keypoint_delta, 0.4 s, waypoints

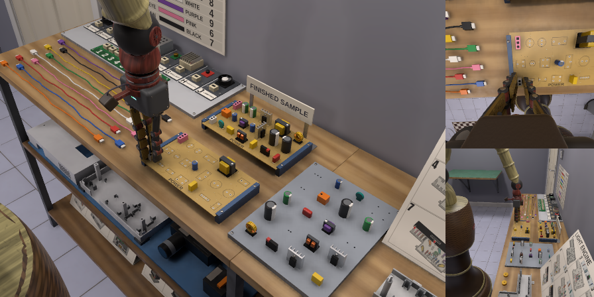R -147 635 725, 0 100 0, 71 0 -70, 16. Camera 668, 1 65 76, 100 -1 0

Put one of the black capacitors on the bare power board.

R509474496495500501503500496
